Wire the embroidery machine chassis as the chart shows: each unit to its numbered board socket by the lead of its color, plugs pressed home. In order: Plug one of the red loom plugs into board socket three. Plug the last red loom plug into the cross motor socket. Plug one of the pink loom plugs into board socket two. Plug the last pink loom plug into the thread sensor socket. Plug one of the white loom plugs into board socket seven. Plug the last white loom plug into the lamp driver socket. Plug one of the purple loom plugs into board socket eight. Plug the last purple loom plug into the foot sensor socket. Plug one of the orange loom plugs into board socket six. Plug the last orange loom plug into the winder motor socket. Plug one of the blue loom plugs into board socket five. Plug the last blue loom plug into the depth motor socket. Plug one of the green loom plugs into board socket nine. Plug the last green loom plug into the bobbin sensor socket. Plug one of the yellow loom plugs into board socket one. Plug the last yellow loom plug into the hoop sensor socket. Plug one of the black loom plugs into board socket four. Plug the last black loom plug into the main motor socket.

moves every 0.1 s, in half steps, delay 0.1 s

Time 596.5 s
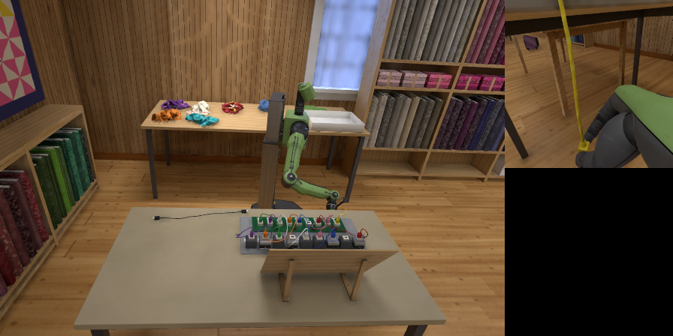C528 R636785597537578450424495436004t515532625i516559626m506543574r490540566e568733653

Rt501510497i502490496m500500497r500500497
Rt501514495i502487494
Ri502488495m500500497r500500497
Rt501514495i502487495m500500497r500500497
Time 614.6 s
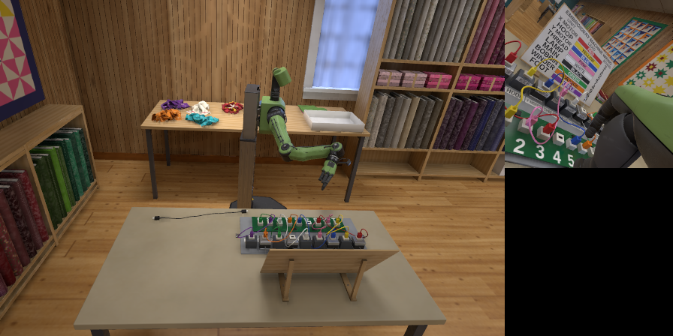C528 R600699582468591472474463411018t515524624i515570626m507544574r490540566e560685650

B433498541
B437498539
B440498537
B443498535
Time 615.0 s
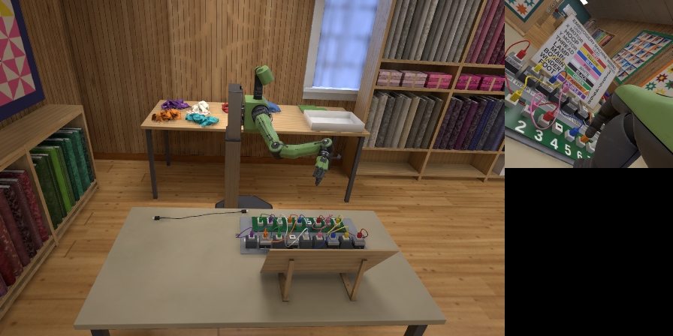C528 R595699593472591468485463408018t515524624i515570626m507544574r490540566e546685654

B447498532
B451498529
B457499525
B462499521
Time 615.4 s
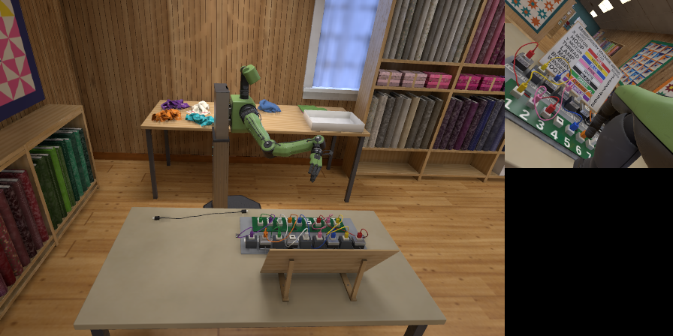C528 R589699600475591466494463407018t515524624i515570626m507544574r490540566e535685657

R501500499 B467499519
B473499516
B479499512
B484500508
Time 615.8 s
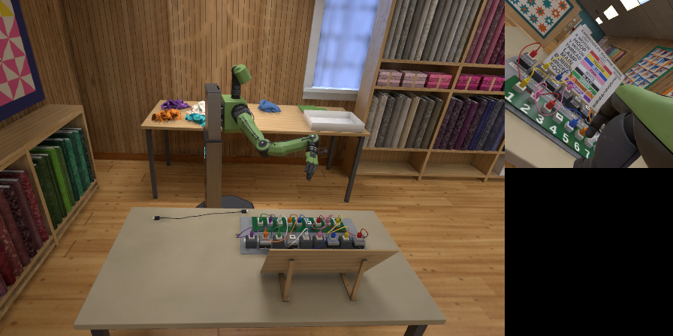C528 R585699604477591464499463407018t515524624i515570626m507544574r490540566e527685658

B491500505
B496500501
B492500493
B482500479
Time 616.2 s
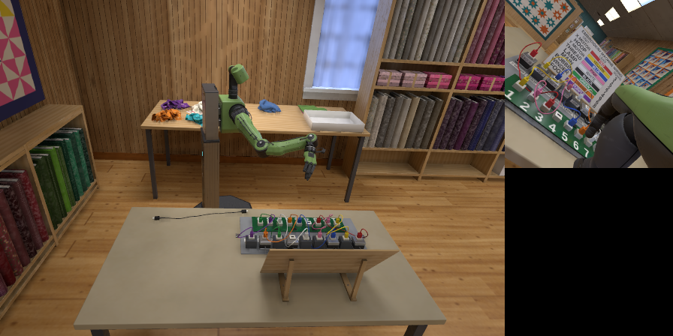C528 R583699604477591464500463407018t515524624i515570626m507544574r490540566e524685657

R492498497 B470501464
B458502450
R493496496 B449502441
B443503435
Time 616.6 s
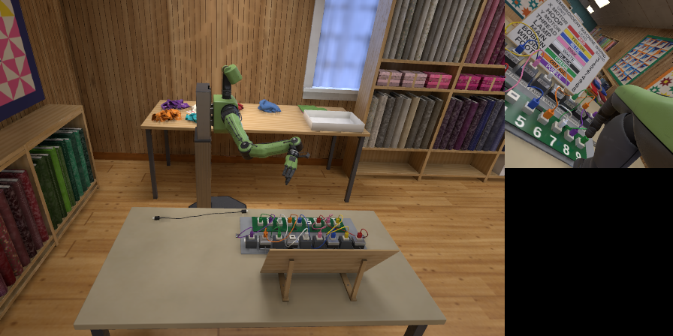C528 R548699587473590467489463408018t515524624i515570626m507544574r490540566e501685649

R499498501500500500500 B438504428
B436504426
B436504427
B439504431
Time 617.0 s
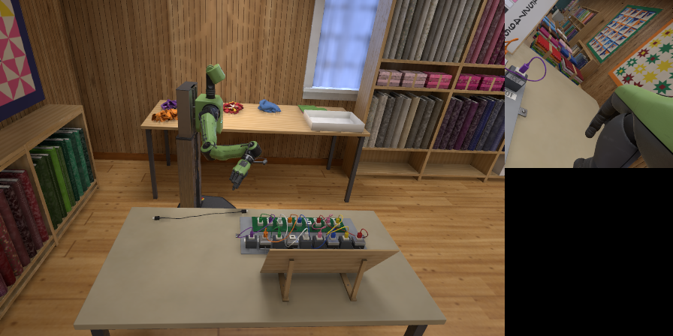C528 R481699568466591474469463412018t515524624i515570626m507544574r490540566e449685639

B446503438
B453503447
B464502458
R507500502 B474501472
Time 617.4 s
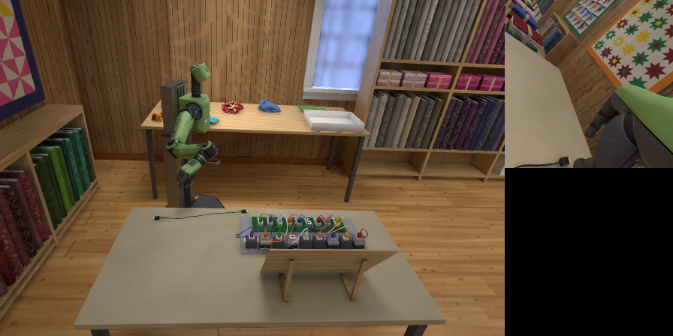C528 R421699564462591481453463419018t515524624i515570626m507544574r490540566e401685639

B487501487
R510500502
hold
hold
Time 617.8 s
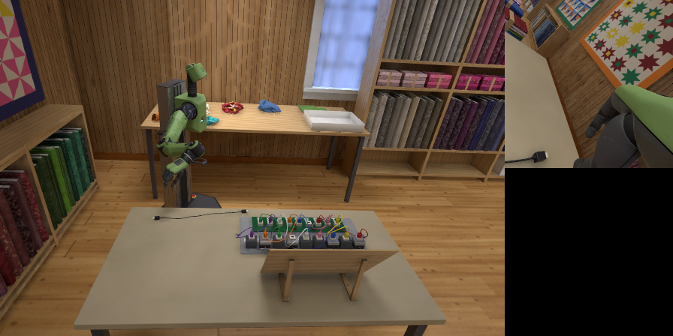C528 R410699565462591482451463421018t515524624i515570626m507544574r490540566e387685641

R497500503500500500500
hold
hold
R504500499501498501500 B500500500
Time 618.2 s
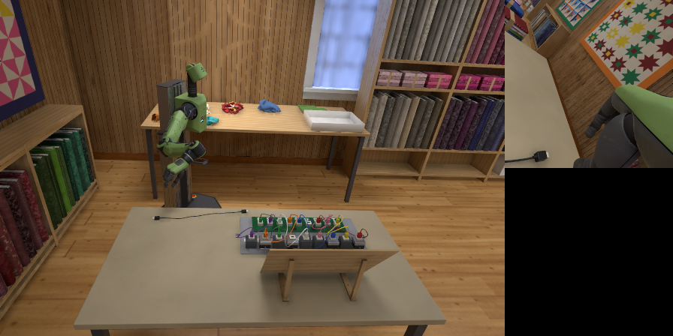C528 R410699565462591482451463421018t515524624i515570626m507544574r490540566e387685641

R510498493508488503500
R516496485514476506500
R522496477519466512500
R522496471524460516500
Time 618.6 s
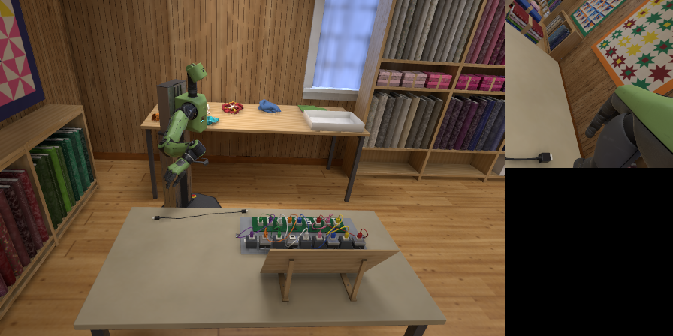C528 R412699562460590484462468413018t515524624i515570626m507544574r490540566e389685641

R505504468523458525500
R487514466520460533500
R466526464520464539500
R449534466519470543500
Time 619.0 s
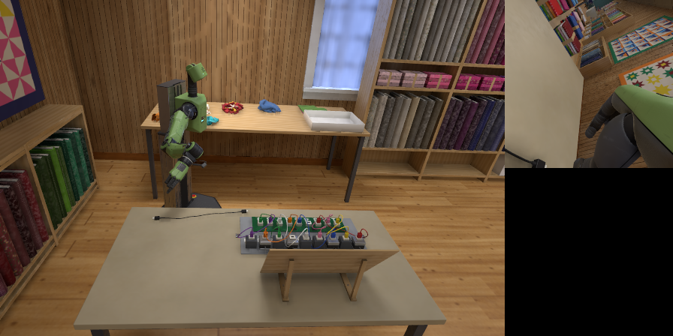C528 R411700555446583486496480402018t515524624i515570626m507544574r490540566e392685641

R442546467517472544500
R443558471516476540500
R461568482511484526500
R483568494505494509500
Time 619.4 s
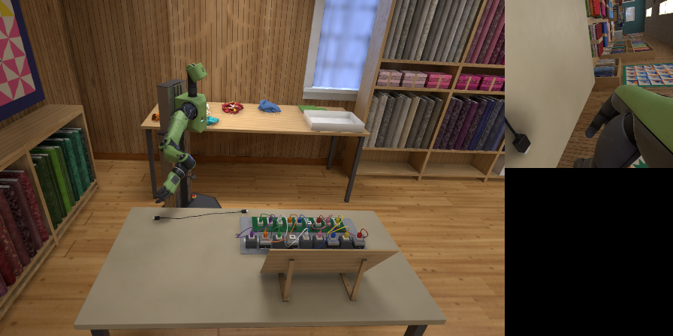C528 R398711549426565483519496402018t515524624i515570626m507544574r490540566e390686642

R497544500501498501500
hold
hold
hold
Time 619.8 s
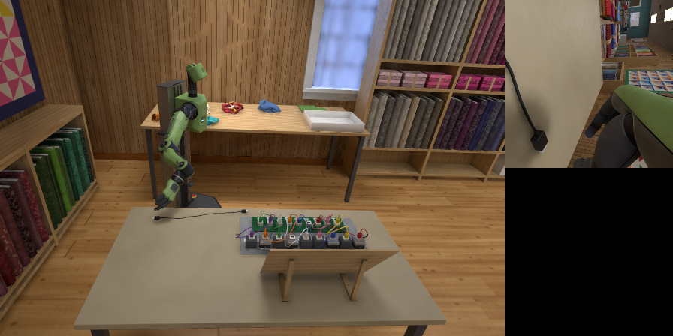C528 R397719548425564483521498402018t515524624i515570626m507544574r490540566e389689643

R501522501501500499500
R503546500503498497500
R503560500504498496500
R501560501504496496500
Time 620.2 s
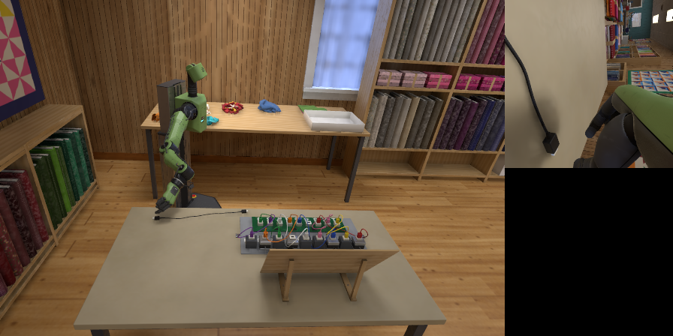C528 R398725548426565483521499402018t515524624i515570626m507544574r490540566e390691643

R501552501
R501540501500496497500
R500520500
R500506500
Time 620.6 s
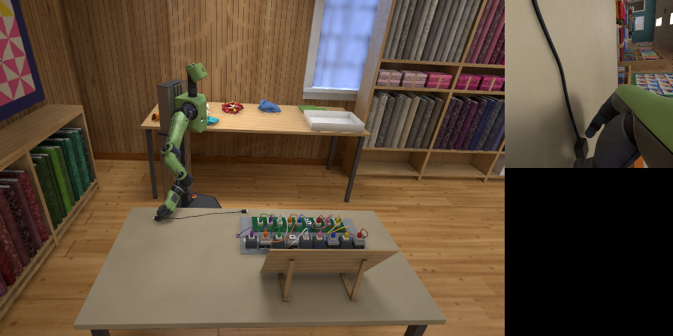C528 R398736548428567482524500403018t515524624i515570626m507544574r490540566e391695645

hold
Rt500504500i500495500
Rt500505500i500494500
Rt500505500i500494500
Rt500504500i500494500
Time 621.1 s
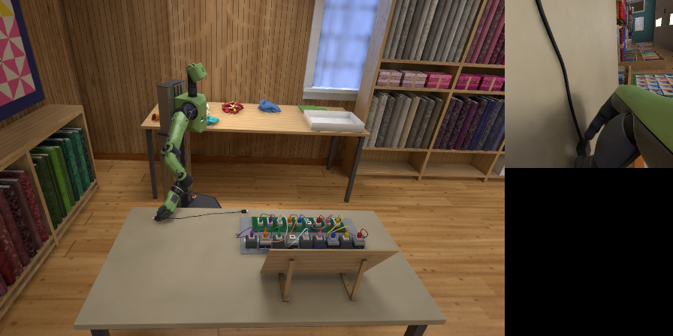C528 R398736548428567482524500403011t515528624i515565626m507543574r490540566e391695645

Rt500504500i501494500
Rt500504500i501494500
Rt500499500i500496500
Rt500504499i500494498m500500499
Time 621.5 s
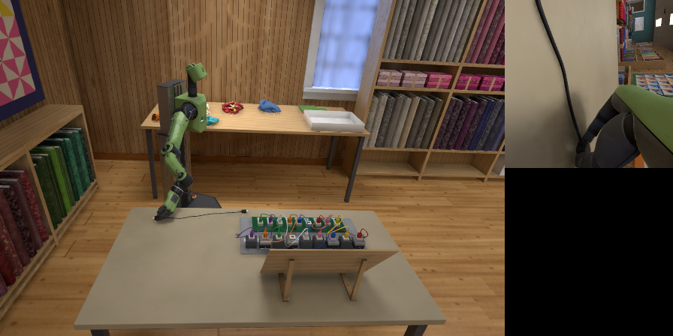C528 R398736548428567482524500403007t515530625i516561626m507544574r490540566e391695645

Rt501509497i502490496m500500497r500500497
Rt501514496i502488495
Ri502489496m500500497r500500497
Rm500500497r500500497
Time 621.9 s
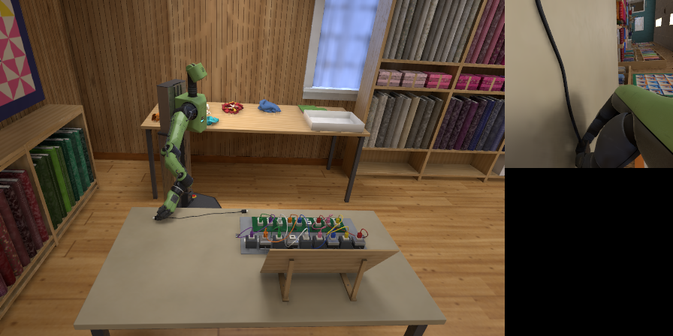C528 R398736548428567482524500403006t515530624i516558625m507544572r490540563e391695645

Rm500500497
Rm500500497r500500497
hold
R500494500t502513496m500500497r500501497
R501466499499502501500
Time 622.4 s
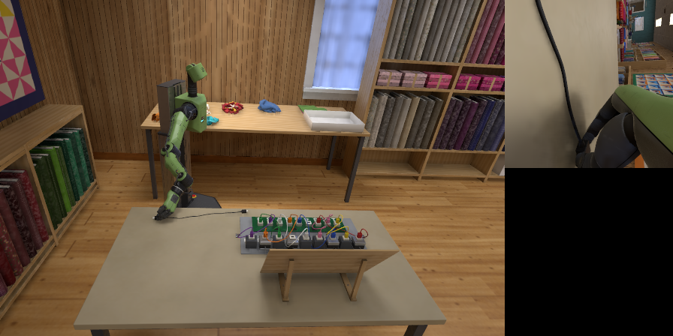C528 R398736548428567482524500403006t515531624i516558625m507544568r490540559e391695645

R504432493m500500497r500501498
R506402480490498498500
R509386469483494494500m500501498r500501499
R511380459476490489500
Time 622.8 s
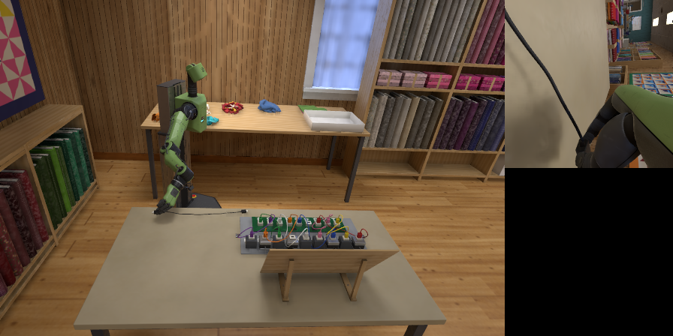C528 R399723546428566480524497403005t515531624i516559625m507544564r490542557e391690643

R508380454472486488500
R506378456469486488500
R504376461468486489500
R501372463466484488500
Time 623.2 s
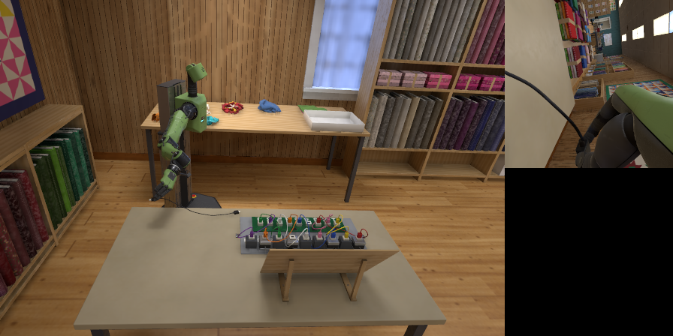C528 R401696536436566461531475408006t515531624i516559625m507545563r490542556e388681640

R498372469468484489500
R495372477466484490500
R492372483466484490500
R489372488466486490500
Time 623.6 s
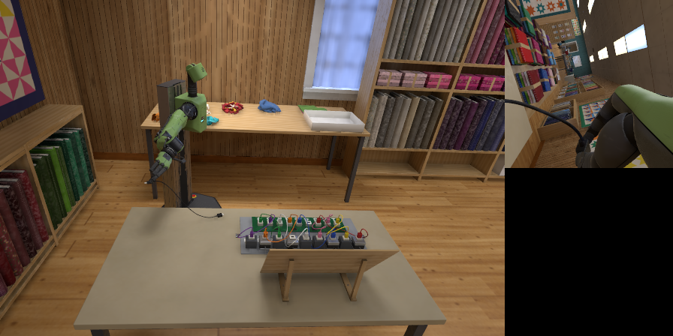C528 R401668528448559439538451421006t515531624i516559625m507545563r490542556e384672639

R485372495466486490500
R482370501466486493500
R477372508466486493500
R475372515465486495500
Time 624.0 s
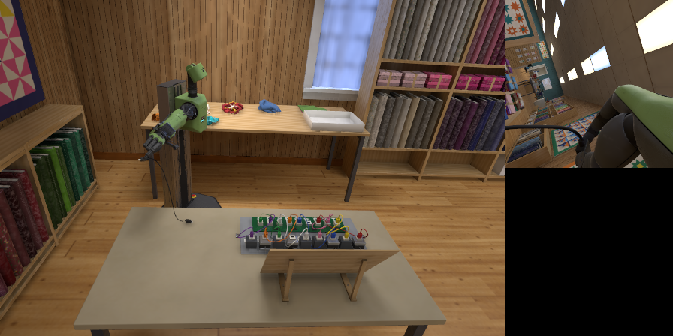C528 R398639526459545421541431440006t515531624i516559625m507545563r490542556e379665640

R471374522465486495500
R469376529466488496500
R466378534466488496500
R463384540468488498500
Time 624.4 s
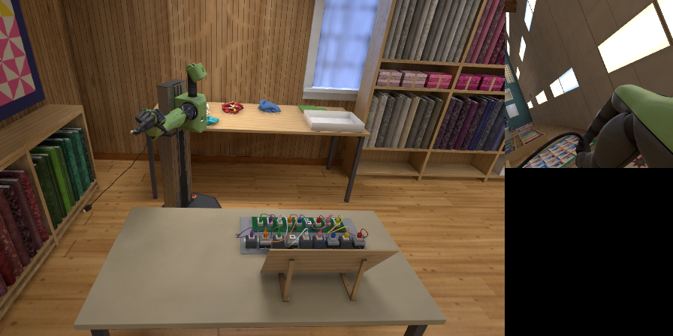C528 R393611530469524408543417464006t515531624i516559625m507545563r490542556e372658641

R461392543469490499500
R465408541472492499500
R473432536477494499500
R487464521487496501500
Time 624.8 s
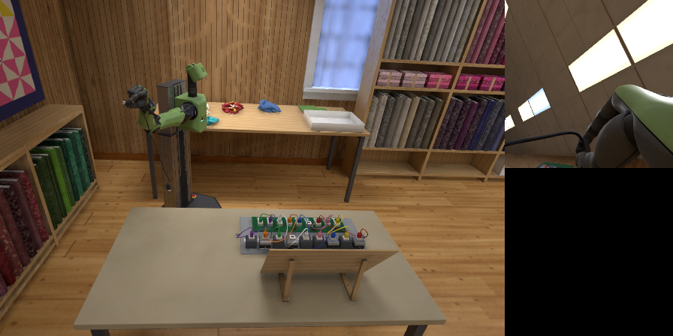C528 R385587539477502403544411487006t515531624i516559625m507545563r490542556e366652644

hold
hold
hold
hold
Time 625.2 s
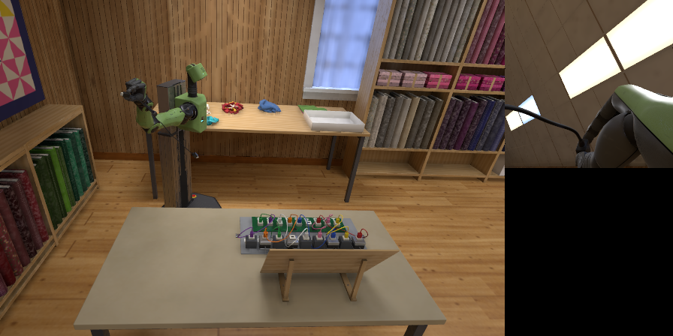C528 R383582541478497402544411493006t515531624i516559625m507545563r490542556e365651644

hold
Rt503512497m500500499r500501499
hold
hold
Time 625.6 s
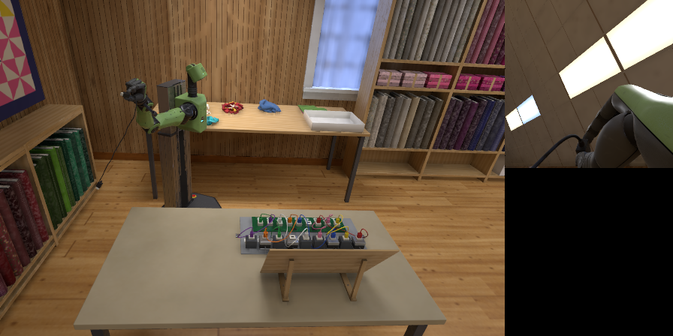C528 R383583541478497402544411493006t516531624i516559625m507545563r490543556e365651644

hold
hold
hold
hold
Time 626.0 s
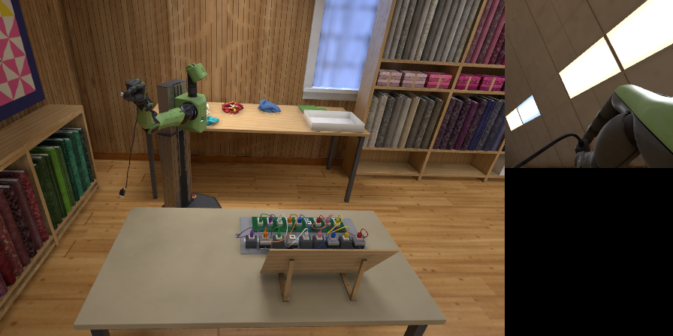C528 R383583541478497402544411493006t516531624i516559625m507545563r490543555e365651644

B501500501
B504500507
B511500518
R506498500500500500500 B519501531
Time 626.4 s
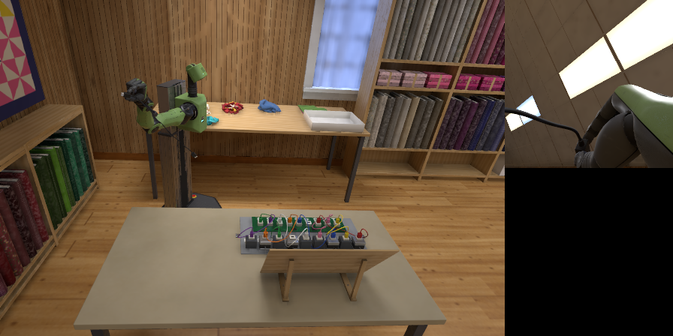C528 R385582541479497402544410493006t517531624i516559625m507545563r490543555e366651644

R513500499 B526501543
R514502500 B532501552
Rt501513496 B538502560
R503498503 B542502567
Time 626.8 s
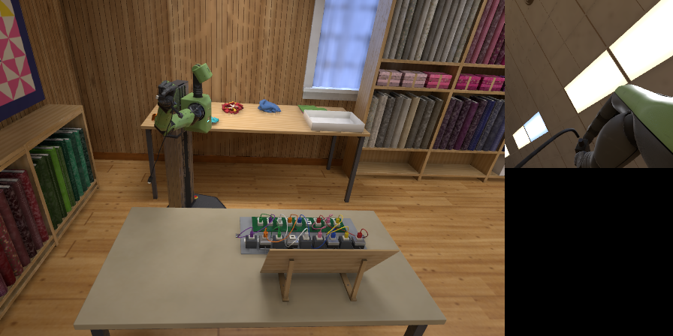C528 R431583540494497400545410500006t517531624i516559625m507545563r490543555e403651638

R506498503 B545503572
R507498504 B547503575
B548503577
B547503575
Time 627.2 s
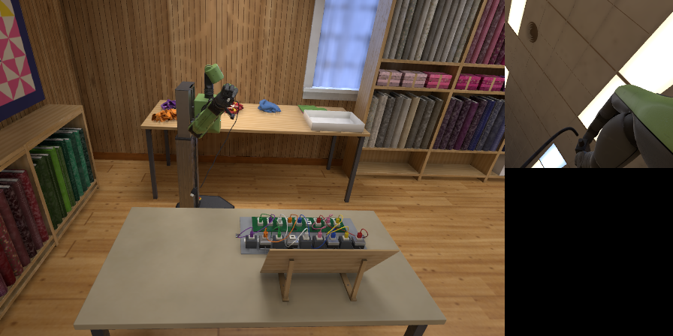C528 R492583548513497401544411508006t516531624i516559625m507545563r490543555e440652639

B544503572
B542503568
B538503560
B532502550
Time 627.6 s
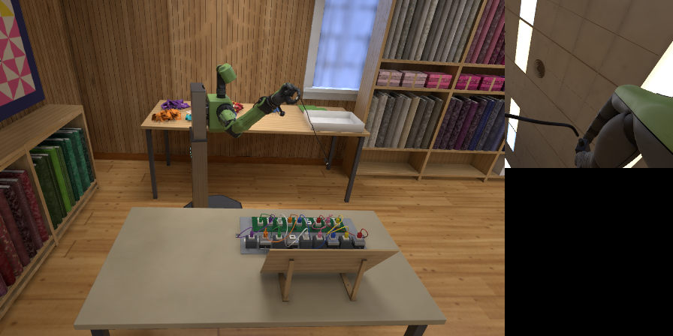C528 R565583576537497407540411519006t516531624i516559625m507545563r490543555e496652653

R493496498 B526501539
B519501529
B511501519
R494498497 B505501508
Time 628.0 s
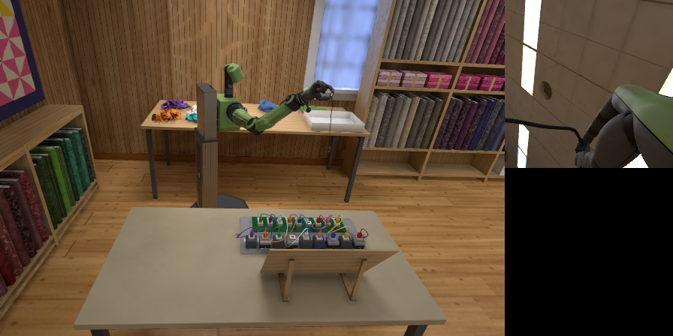C528 R594583593546497411538411523006t516531624i516559625m507545563r490543555e513652660

R493498496 B505501499
B511501493
B520500488
B528500483
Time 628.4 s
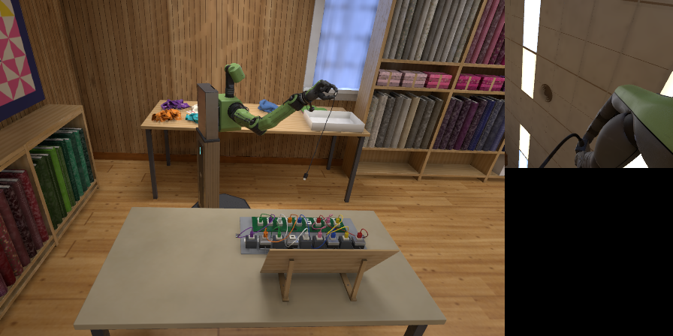C528 R596582595547497412538410523006t516531624i516559625m507545563r490543555e516651662

B535500479
R500500500 B542500475
B548499470
B554499466
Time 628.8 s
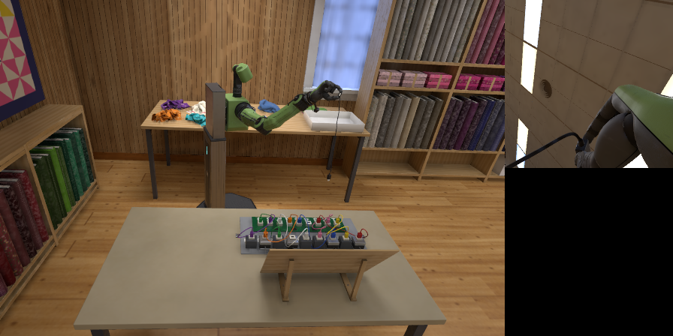C528 R601582593542497409539410521006t516531624i516559625m507545563r490543555e524651664

R503500500 B559498465
B563498463
B566497461
B568497460
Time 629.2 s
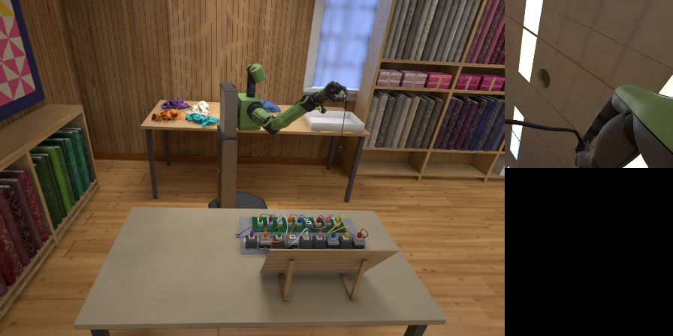C528 R607582588533497406541410517006t516531624i516559625m507545563r490543555e537651666

R500500500 B570497460
B570497462
B571497461
B569497462
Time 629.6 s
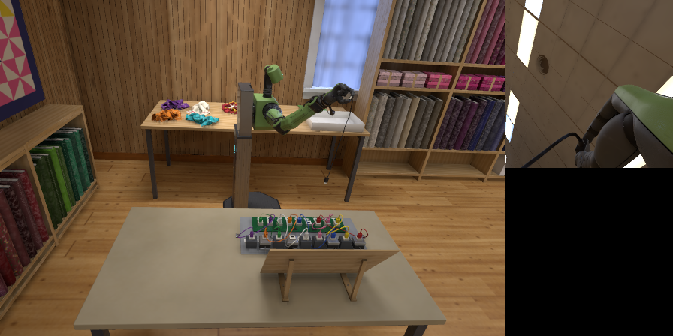C528 R612582582522497402543410512006t516531624i516559625m507545563r490543555e552651667

B567497464
B564497467
B559498469
Rt500512496 B554498472
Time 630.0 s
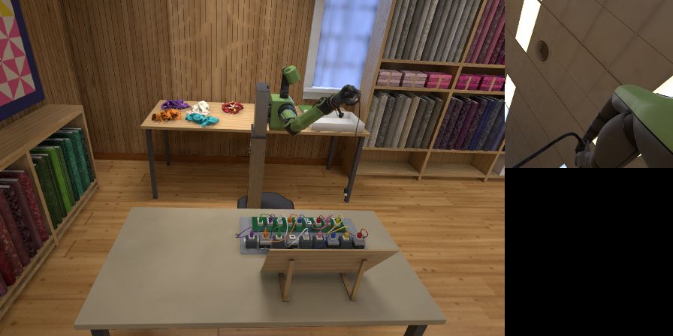C528 R617582575510497401544410507006t516531624i516559625m507545563r490543555e567651667

B549498474
B543498478
B537499482
R500498503 B529499487
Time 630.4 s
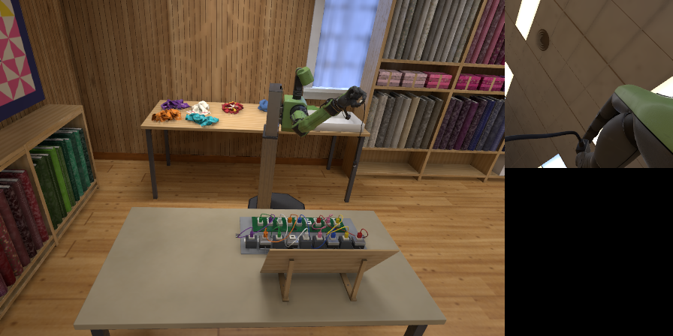C528 R620583569502497400544410503006t515531624i516559625m507545563r490543555e578651665

B521499489
B514499493
hold
Rt502513497 B504499494
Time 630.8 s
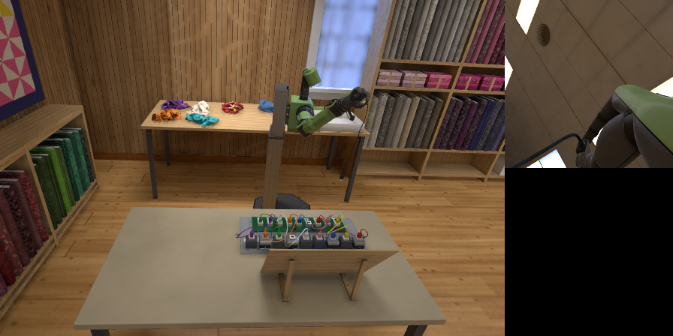C528 R623582567498497400545410502006t515531624i516559625m507545563r490543555e584651664

B509499482
R497500500 B518499468
B525498458
R503500497 B531498449
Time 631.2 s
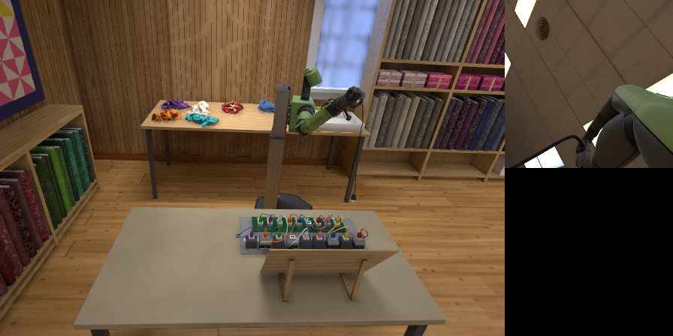C528 R614582565493497400544410500006t515531624i516559625m507545563r490543555e581651664

B535498442
B539497435
R500500500 B542497429
B543497428
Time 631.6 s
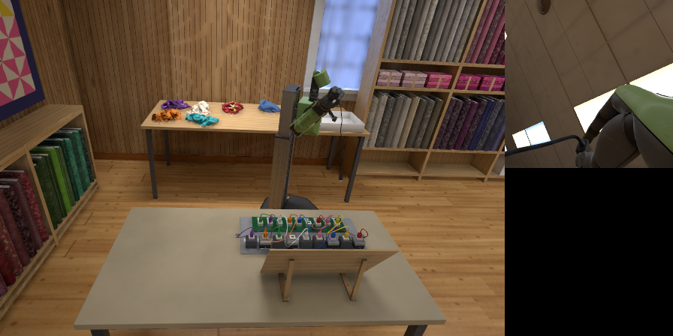C528 R582582560472497404543410490006t515531624i516559625m507545563r490543555e570651664

B542497428
B540497430
B537497436
B532498445
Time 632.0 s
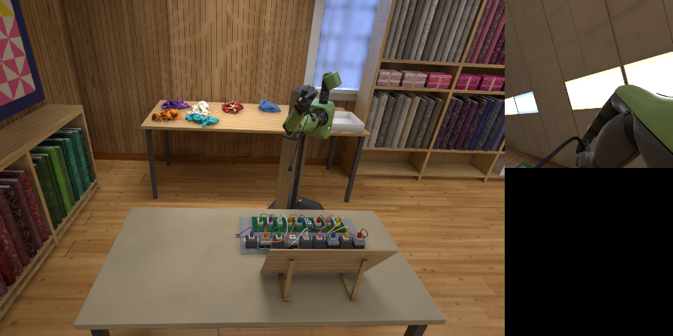C528 R554582560454497411541410482006t515531624i516559625m507545563r490543555e563651665

R501500501 B526498455
Rt503513496 B520498466
R500498503 B513499479
R501498501 B505499493
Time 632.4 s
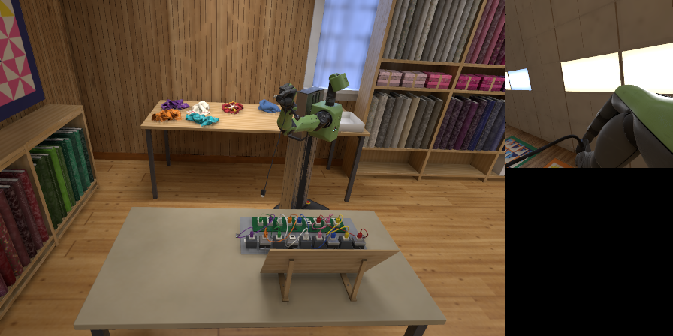C528 R532583565441497419538410476006t515531624i516559625m507545563r490543555e556651667

R504498502
R503498503
hold
hold
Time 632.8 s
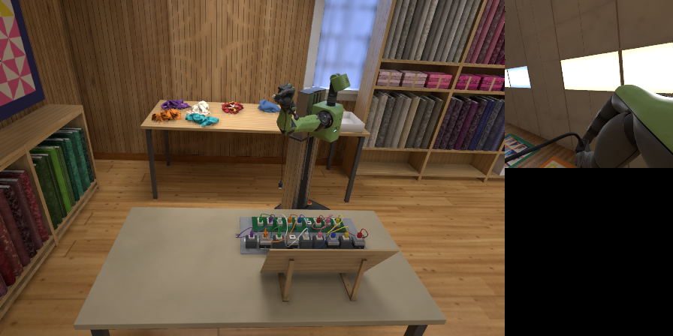C528 R531582565441497420537410476006t516531624i516559625m507545563r490543555e556651667

hold
hold
hold
hold
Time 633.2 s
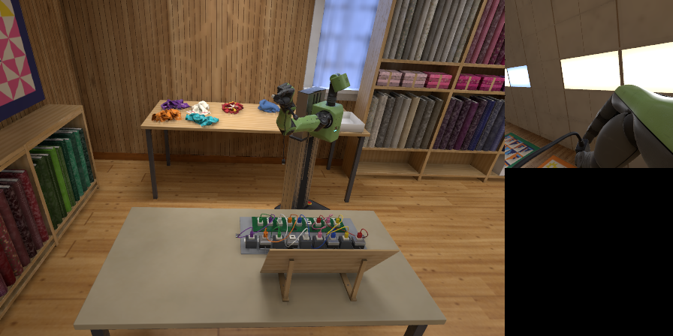C528 R531582566440497420537410476006t516531624i516559625m507545563r490543555e556651667

hold
hold
hold
hold
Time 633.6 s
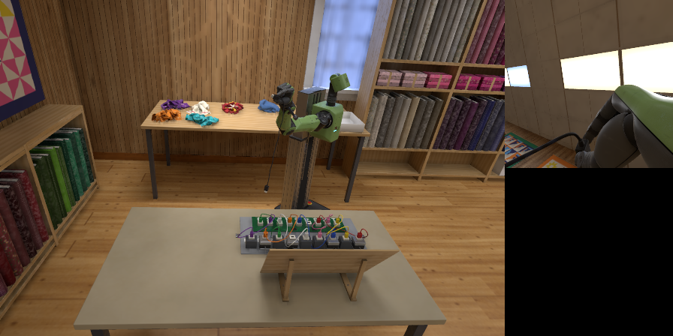C528 R530582566440497420537410476006t516531624i516559625m507545563r490543555e556651667

hold
hold
hold
hold
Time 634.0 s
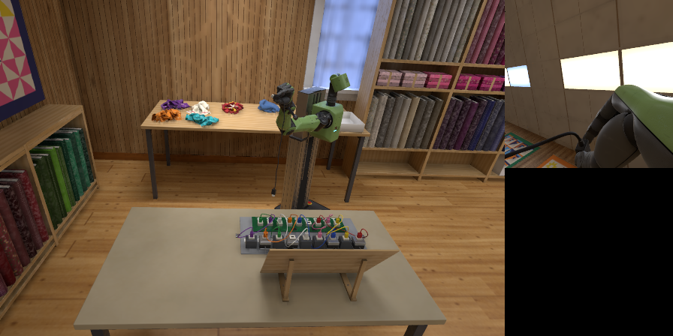C528 R530582566440497420537410476006t516531624i516559625m507545563r490543555e556651667

hold
hold
R497492517503508494500
R493484537505518487500
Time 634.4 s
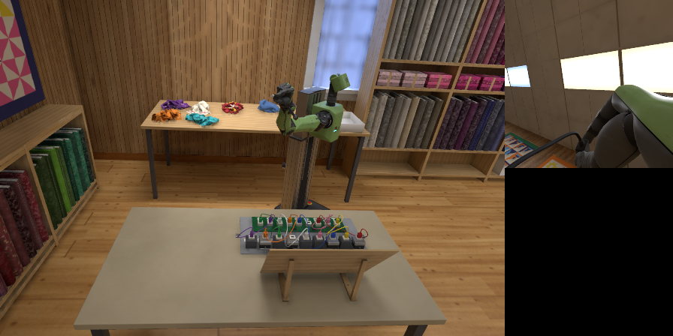C528 R530582566440497420537410476006t516531624i516559625m507545563r490543555e556651667

R494480558506522483500
R498484574512524481500
R506488582516522482500
R514492585517516486500
